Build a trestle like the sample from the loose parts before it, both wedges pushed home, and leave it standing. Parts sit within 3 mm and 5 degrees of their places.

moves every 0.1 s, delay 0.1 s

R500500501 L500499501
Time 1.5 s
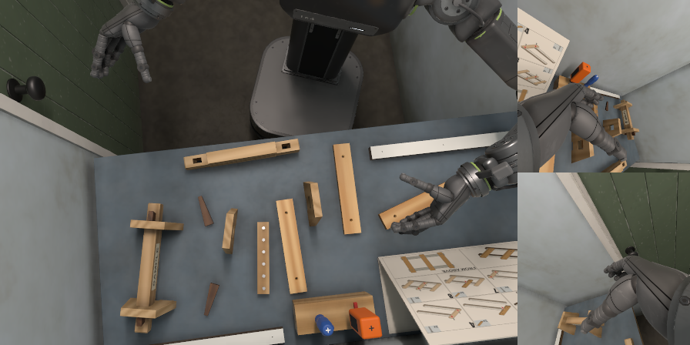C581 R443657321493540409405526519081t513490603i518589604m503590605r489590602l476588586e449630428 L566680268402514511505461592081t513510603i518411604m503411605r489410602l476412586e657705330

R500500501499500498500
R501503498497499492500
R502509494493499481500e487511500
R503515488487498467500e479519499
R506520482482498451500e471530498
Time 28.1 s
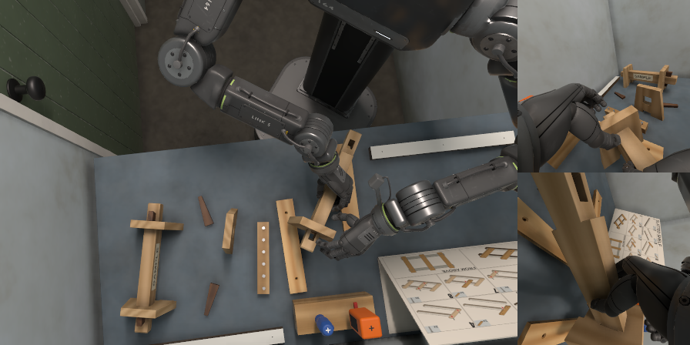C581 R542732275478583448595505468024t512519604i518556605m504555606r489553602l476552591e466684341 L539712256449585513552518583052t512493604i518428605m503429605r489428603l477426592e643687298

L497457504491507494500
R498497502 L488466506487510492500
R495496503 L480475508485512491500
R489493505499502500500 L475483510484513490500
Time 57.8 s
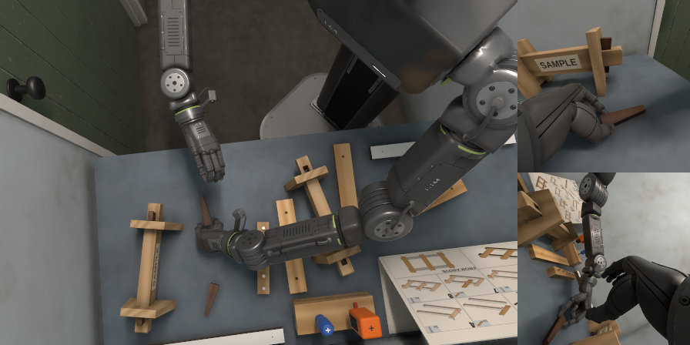C581 R473725291501571429558442442058t513504605i518575606m504575605r489575602l477575592e460685405 L467760261482585549594501534008t512476604i514448605m505463556r492466551l482467546e564696266

L501482500m500500498r500500498
L504474502496502502500e515495485
L508470506491505504500m500500498r500499498l500499498
L514471510486508507500
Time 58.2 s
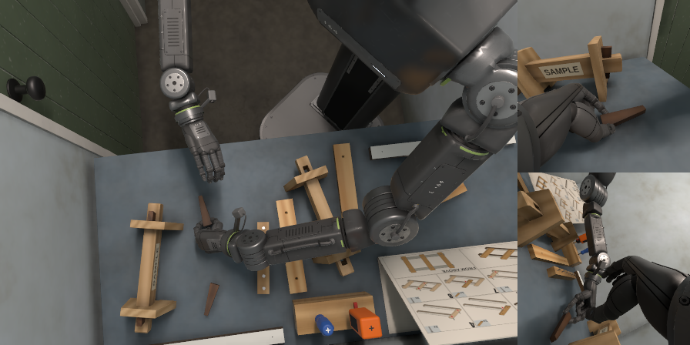C581 R473725291501571429558442442058t513504605i518575606m504575605r489575602l477575592e460685405 L467755261481586547594502533008t512476604i514448605m505463554r492467549l482467545e566696264

L518473513483510508500
L521475515482511509500
L523477516482511509500t505470487m500499499r499499500l500499500
L525478517482511509500
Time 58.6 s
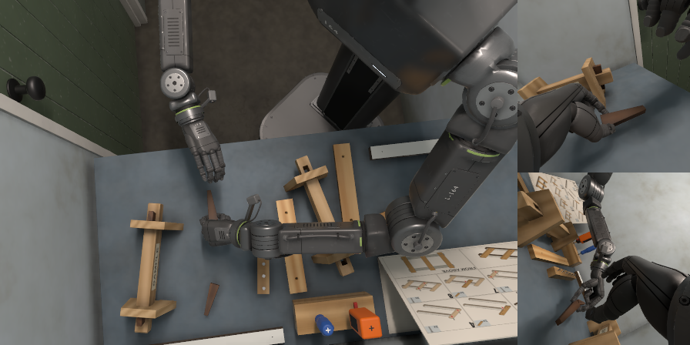C581 R473725291501571429558442442058t513504605i518575606m504575605r489575602l477575592e460685405 L473746265478592531597516520008t512476604i514448605m505463553r492466547l482466543e577695259

L526479517482510509500
L526479517482510509500
L526480517482510509500i505528486r500499499
L526481517482511509500
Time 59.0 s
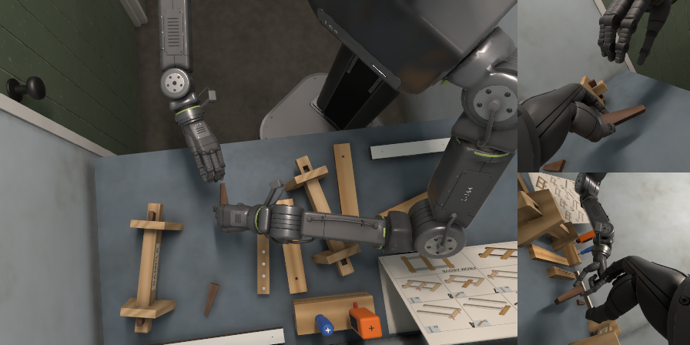C581 R473725291501571429558442442058t513504605i518575606m504575605r489575602l477575592e460685405 L482738270470595512595530501009t513476604i513448605m505462552r491465547l482465543e591696258

L527481518482511509500
L527482518482511509500
L527482518481510509500
L527483518481510508500
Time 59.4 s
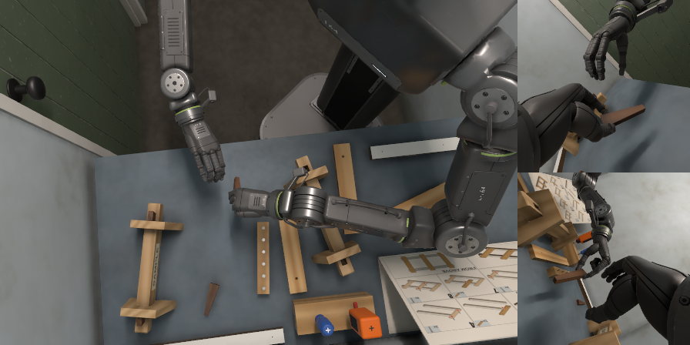C581 R473725291501571429558442442058t513504605i518575606m504575605r489575602l477575592e460685405 L489732275462592498591538484009t513476604i513448605m505462552r491464547l482465543e599696258

L527483517481510508500
L528484517482511508500
L528485517482511509500
L528486517482511509500
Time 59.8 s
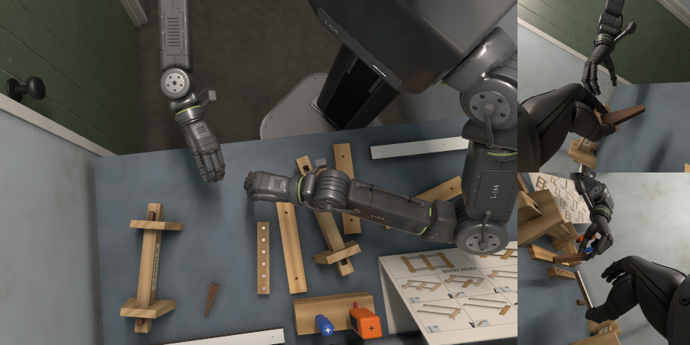C581 R473725291501571429558442442058t513504605i518575606m504575605r489575602l477575592e460685405 L499726281450585481583540463009t513476604i513448605m505462552r491464547l482465543e612694260

L528486517482510509500
L528487517481510509500
L528487516481510509500
L527488516481510509500
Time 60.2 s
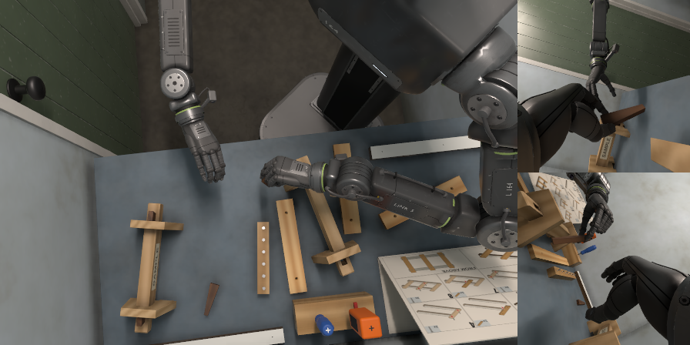C581 R473725291501571429558442442058t513504605i518575606m504575605r489575602l477575592e460685405 L508721286439573470574538444009t513476604i513448605m505462552r491464547l482465543e622692262

L527488515482510508500
L527490515482511508500
L527491515482511509500
L527492514481511509500
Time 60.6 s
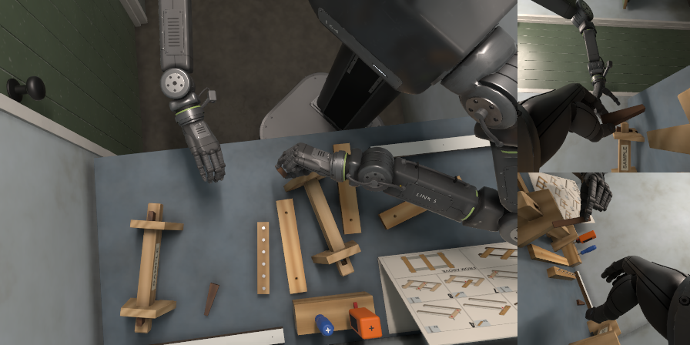C581 R473725291501571429558442442058t513504605i518575606m504575605r489575602l477575592e460685405 L516717290430562464564532430009t513476604i513448605m505462552r491464547l482465543e629688263

L527492513481510509500
L526494512481510509500
L525495511481510509500
L524498510481510509500
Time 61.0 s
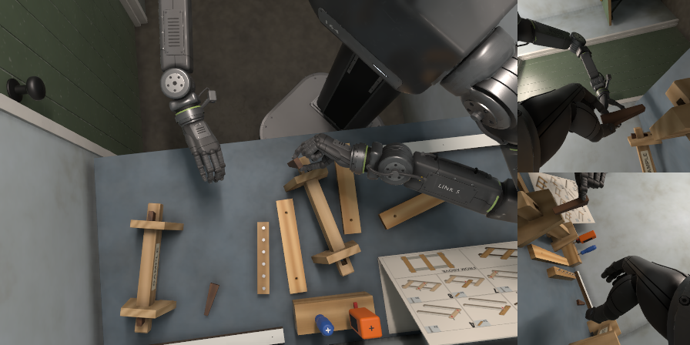C581 R473725291501571429558442442058t513504605i518575606m504575605r489575602l477575592e460685405 L524714294419545462552521417009t513476604i513448605m505462552r491464547l482465543e638683267

L524501509482510509500
L521505506482510508500
L518509503484509507500
L512510501488506505500
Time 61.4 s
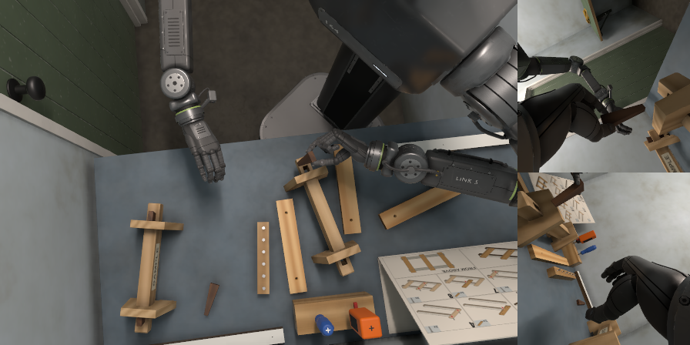C581 R473725291501571429558442442058t513504605i518575606m504575605r489575602l477575592e460685405 L531714297411529464539507408009t513476604i513448605m505462552r491464547l482465543e647680274

L507507500493503503500
hold
hold
hold
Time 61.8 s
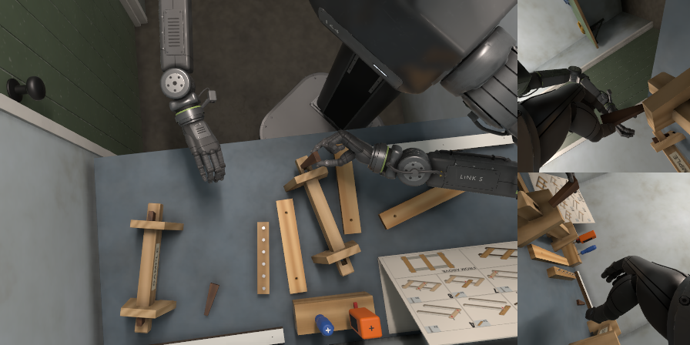C581 R473725291501571429558442442058t513504605i518575606m504575605r489575602l477575592e460685405 L534716297409522466535500406009t513476604i513448605m505462552r491464547l482465543e650679280

L501506498501501501500
L502513496502501502500
L503516495
L504515496501501501500
L505512499
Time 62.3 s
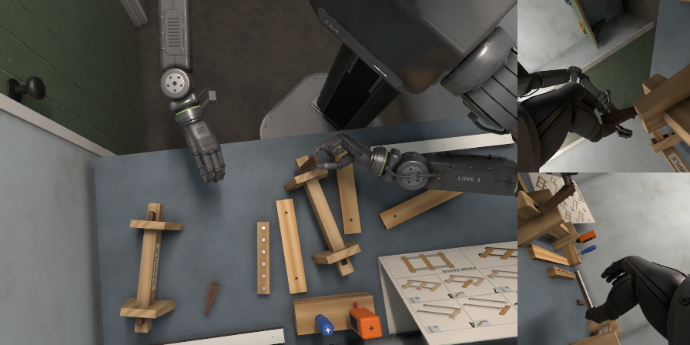C581 R473725291501571429558442442058t513504605i518575606m504575605r489575602l477575592e460685405 L534720296408521467535503406009t513476604i513448605m505462552r491464547l482465543e650681283

L505509501
L505506502
L505504502
L505503502e503501510
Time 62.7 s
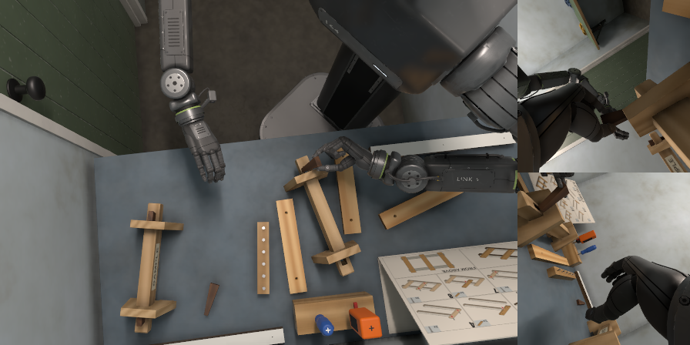C581 R473725291501571429558442442058t513504605i518575606m504575605r489575602l477575592e460685405 L535723296408521468534503406009t513476604i513448605m505462552r491464547l482465543e651682286

L505502503e504501510
L505502503e503500508
Le502499504
L502501502501500498500
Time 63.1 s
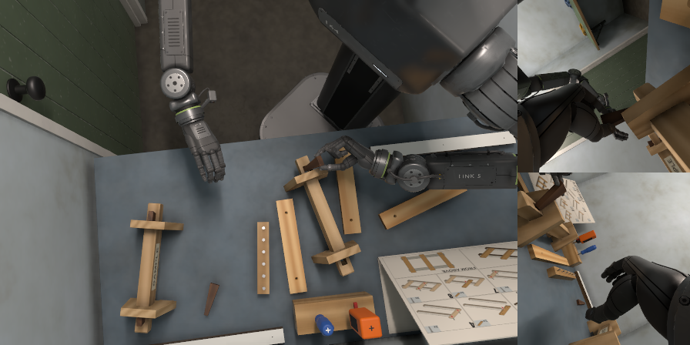C581 R473725291501571429558442442058t513504605i518575606m504575605r489575602l477575592e460685405 L537724296408521467534503406009t513476604i513448605m505462552r491464547l482465543e652682288

L499499501502500496500
L495497500504500492500
L492496500505500488500
L490495499506500486500
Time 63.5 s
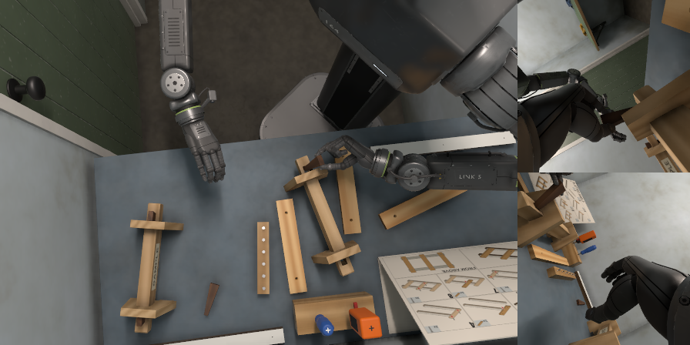C581 R473725291501571429558442442058t513504605i518575606m504575605r489575602l477575592e460685405 L536724297409526468534504406009t513476604i513448605m505462552r491464547l482465543e651681285

L490496498506500485500
L491497496505500485500
L493499495505500486500
L496501496504500489500
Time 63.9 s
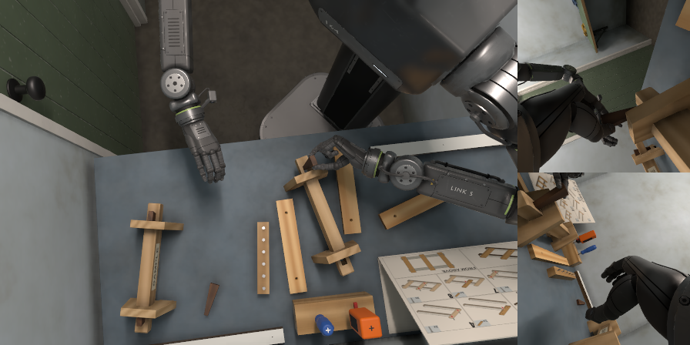C581 R473725291501571429558442442058t513504605i518575606m504575605r489575602l477575592e460685405 L533724296415543470535504406009t512476604i513448605m505462552r491464547l482465543e641675262

L498503497504501493500
L499503499
hold
hold
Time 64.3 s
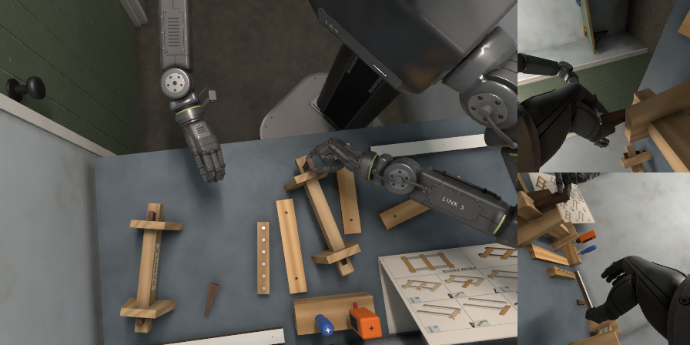C581 R473725291501571429558442442058t513504605i518575606m504575605r489575602l477575592e460685405 L532724295419552472535505407009t512476604i513448605m505462552r491464547l482465543e634671253

L500502500500500500500t507470487
hold
hold
L500501501
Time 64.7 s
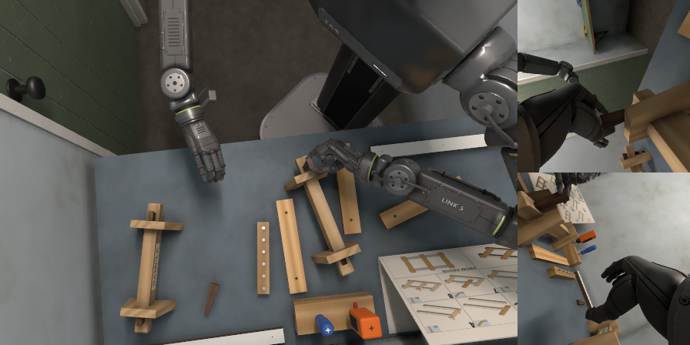C581 R473725291501571429558442442058t513504605i518575606m504575605r489575602l477575592e460685405 L531724295420553473535505407008t512476604i513448605m505462552r491464547l482465543e634671253

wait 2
L500503500502500500500
L500505500503500500500
L500505500503500500500
L500504500502500500500
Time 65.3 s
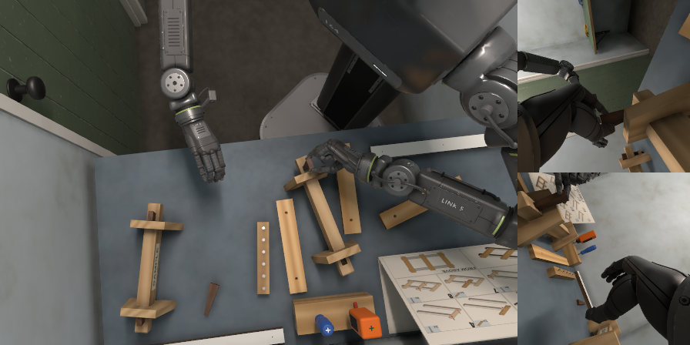C581 R473725291501571429558442442058t513504605i518575606m504575605r489575602l477575592e460685405 L531725295420553473536507407008t512476604i513448605m505462552r491464547l482465543e634671253

hold
hold
L500502501
hold
L501500500500500500500
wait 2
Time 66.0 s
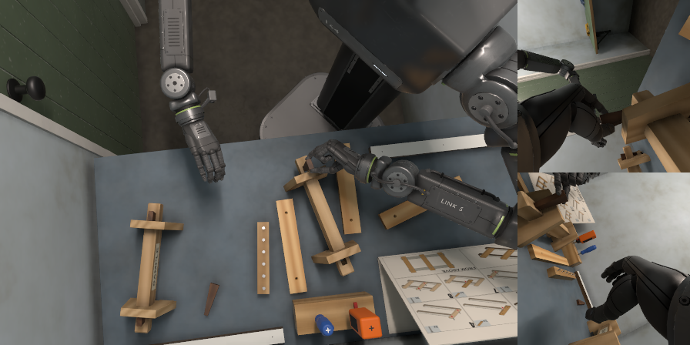C581 R473725291501571429558442442058t513504605i518575606m504575605r489575602l477575592e460685405 L531725295420554474536508407008t512476604i513448605m505462552r491464547l482465543e634671253

hold
L501500500500500500500
hold
L501500501
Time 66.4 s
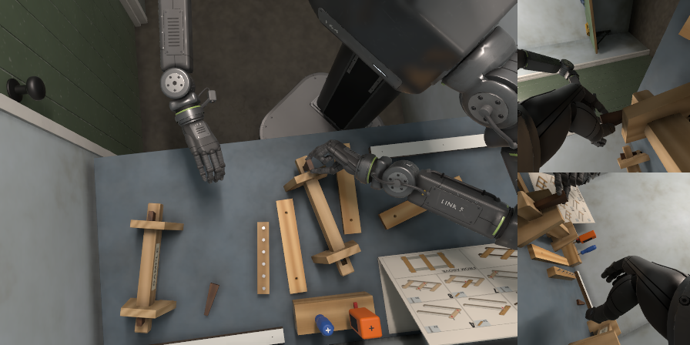C581 R473725291501571429558442442058t513504605i518575606m504575605r489575602l477575592e460685405 L532725294420555474536508407008t512476604i513448605m505462552r491464547l482465543e634671253

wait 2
Lt504484495i503516494
Lt499500500i500501500
Lt500501500i500499500
Lt500501500i499499500
Lt501502500i500499500
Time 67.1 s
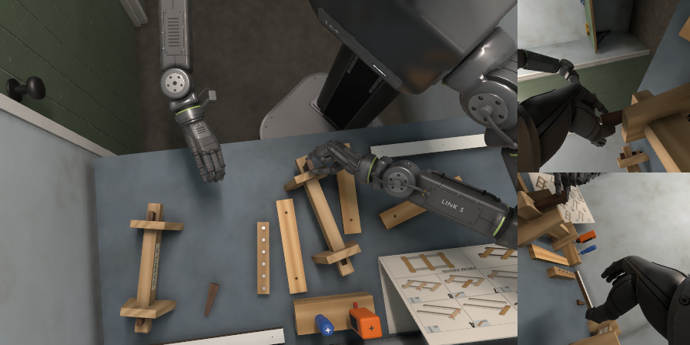C581 R473725291501571429558442442058t513504605i518575606m504575605r489575602l477575592e460685405 L532725294421555474536508407011t512478604i513446606m505462552r491464547l482465543e634671253

Lt501502500i500498500
Lt501507500i500492499m500501504r500500502l500500501
Lt500508500i500491499m500501505r500501503l501502503
Lt500506500m500500505r500502506l501502504
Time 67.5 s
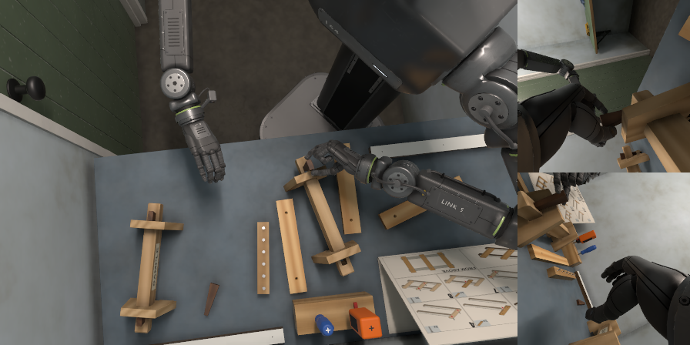C581 R473725291501571429558442442058t513504605i518575606m504575605r489575602l477575592e460685405 L532725294420555474536508407020t513484604i513438605m505463556r491465549l482466544e634671253

Li500497500m500500505l500501502
Lm500500504r500500503l500500501
Lm500501504r500500502l500500501
Lr500500502
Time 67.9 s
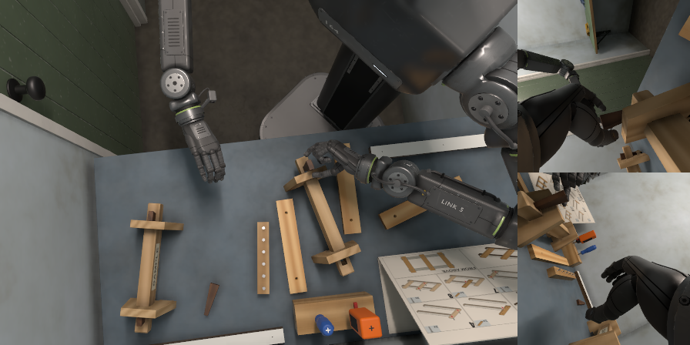C581 R473725291501571429558442442058t513504605i518575606m504575605r489575602l477575592e460685405 L532725294420554474536508407025t513486604i513435605m505463561r491466553l482467547e634671253

Ll500500501
L501495501r500500501l500500501
L500486502500500501500r500500501l500500501
L500481504l501500501
L499481505l501500501
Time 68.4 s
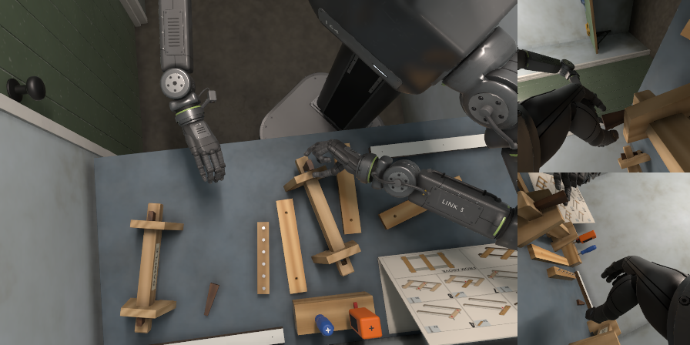C581 R473725291501571429558442442058t513504605i518575606m504575605r489575602l477575592e460685405 L532723295420554474536508407024t513487604i513435605m505464562r492466555l482467549e634669252

L499486506500502497500
L498491504501505491500l500500501
L498494501502507485500t500499500
L499496499503508481500
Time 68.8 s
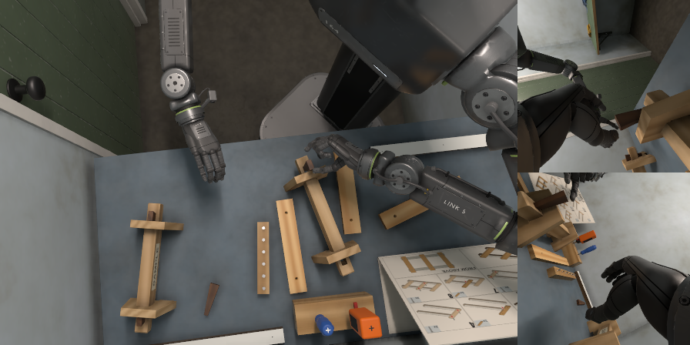C581 R473725291501571429558442442058t513504605i518575606m504575605r489575602l477575592e460685405 L531718296422558476534507406024t513487604i513435605m505464562r492466556l482467550e628664246

L499497499503509480500
L499497500503509480500
L499497500503509480500
L499498499503509479500
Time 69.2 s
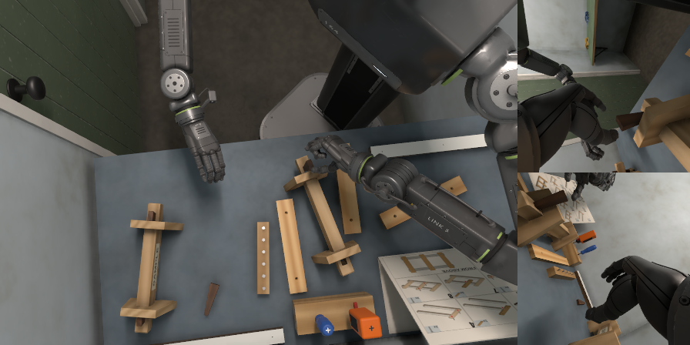C581 R473725291501571429558442442058t513504605i518575606m504575605r489575602l477575592e460685405 L531718296433573485527505404024t513486604i513435605m505464562r492466556l482467550e618656238

L499498499502509479500e439449482
Re500501500 L498497499502509479500e435445489
L498497499503509480500e431441497
L497498498502507481500e434445504
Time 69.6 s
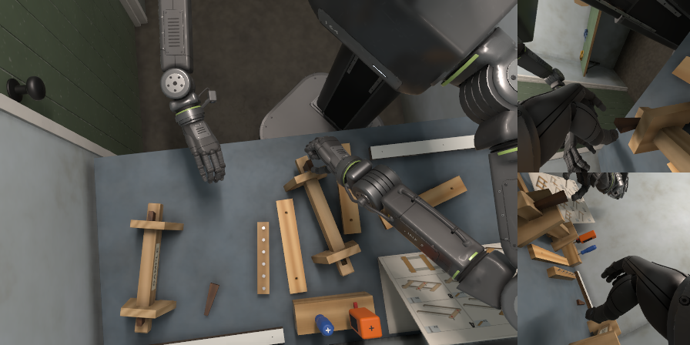C581 R473725291501571429558442442058t513504605i518575606m504575605r489575602l477575592e460685405 L531718296454589495515503401024t513486604i513435605m505464562r492466556l482467550e594636231

L497498497501506482500e449461507
L497498499501506482500e472488504
L498497501503508481500
L499497502504508481500e493523499
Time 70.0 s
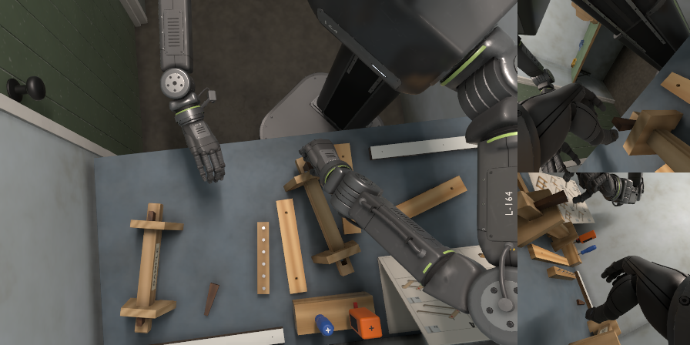C581 R473725291501571429557442442058t513504605i518575606m504575605r489575602l477575592e461685405 L530718295471596499509501400024t513486604i513435605m505464562r492466556l482467550e582627233

L499498503504508482500e491524499
L499501511503505487500e486521501
L499505518e487520501
L499507516e491517501
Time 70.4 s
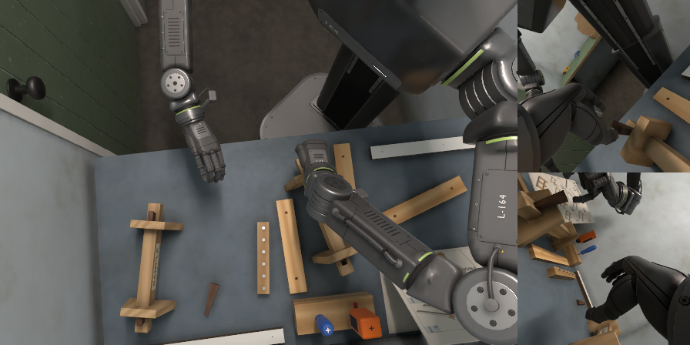C581 R473725291501571429558442442058t513504605i518575606m504575605r489575602l477575592e461685405 L530718297493600505500505400024t513486604i513435605m505464562r492466556l482467550e577635233

L500507509e496514500
L500507503e500511500
L501508500
L501510499
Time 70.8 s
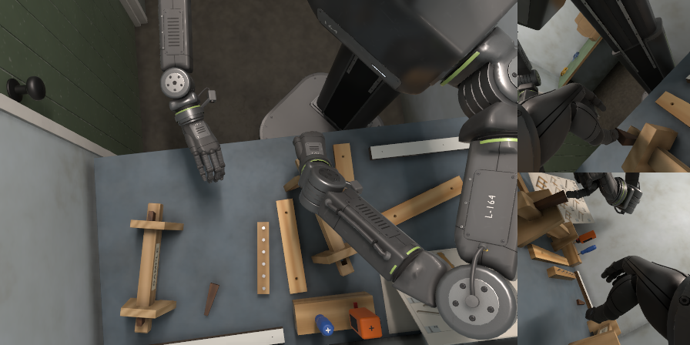C581 R473725291501571429558442442058t513504605i518575606m504575605r489575602l477575592e460685405 L530720300494600505500505400023t513485604i513435605m505464562r492466556l482467550e576638233

L501513499
L501514499t501503501
L502513499t502504501
L502510499t502505501
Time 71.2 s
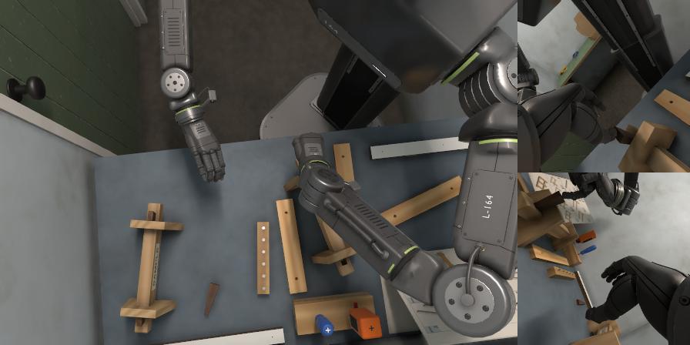C581 R473725291501571429558442442058t513504605i518575606m504575605r489575602l477575592e460685405 L529723300494600505500505400020t512482604i513435605m505464562r492466556l482467550e576641233

Lt502506501
Lt502507501
Lt502508501
hold
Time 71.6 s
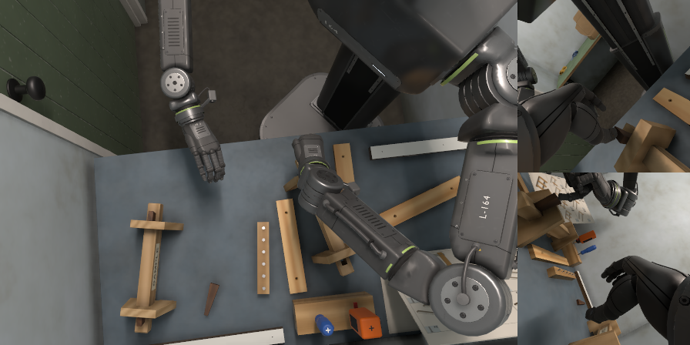C581 R473725291501571429558442442058t513504605i518575606m504575605r489575602l477575592e460685405 L530724300494600505500505400021t512483604i513435605m505464562r492466556l482467550e575642233

Lt502508501
L501499500t502509501
L500495502
L501494500
L504496497t500501500
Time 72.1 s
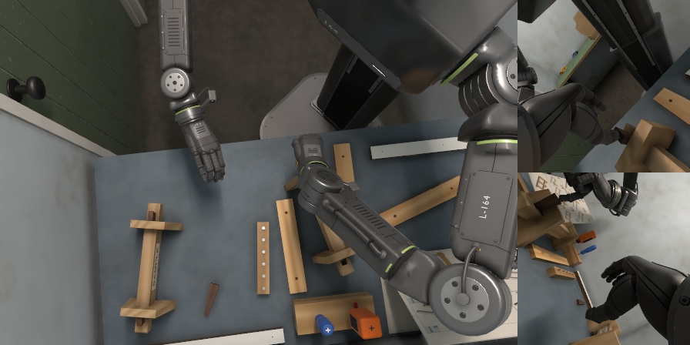C581 R473725291501571429558442442058t513504605i518575606m504575605r489575602l477575592e460685405 L529724300494600505500505400028t514491605i513435605m505464562r492466556l482467550e575641233

L506502495t499496499
L505507496t499495499
L503510498e504511500
L501511499e503512500
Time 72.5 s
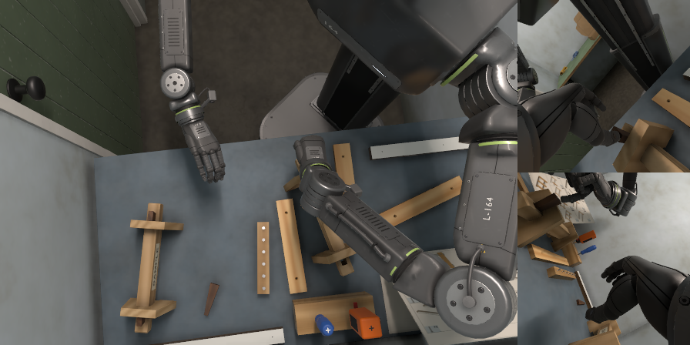C581 R473725291501571429558442442058t513504605i518575606m504575605r489575602l477575592e460685405 L531724299493600505500505400025t513487604i513435605m505464562r492466556l482467550e578642232

L501513499e503516501
L501513499t500499501e502514501
L501511499t500500501e501511501
hold
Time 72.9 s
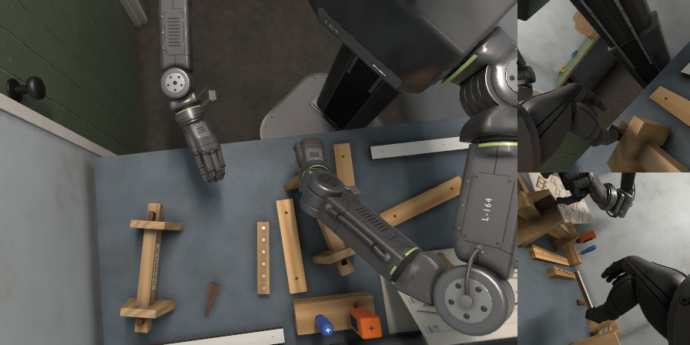C581 R473725291501571429558442442058t513504605i518575606m504575605r489575602l477575592e461685405 L531727298494600505500505400023t513486604i513435605m505464562r492466556l482467550e578646233

hold
hold
L501502501t500501501
L501498502t500502501
L500494503
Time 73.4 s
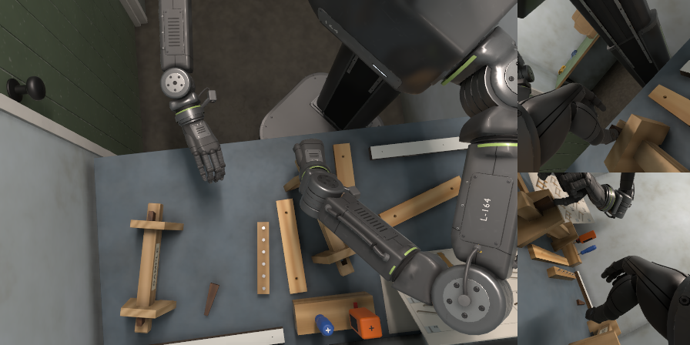C581 R473725291501571429558442442058t513504605i518575606m504575605r489575602l477575592e461685405 L531728298494600504500504400023t513485605i513435605m505464562r492466556l482467550e578646233

L499495507
L498498510
L498505509t500499499
L499510505
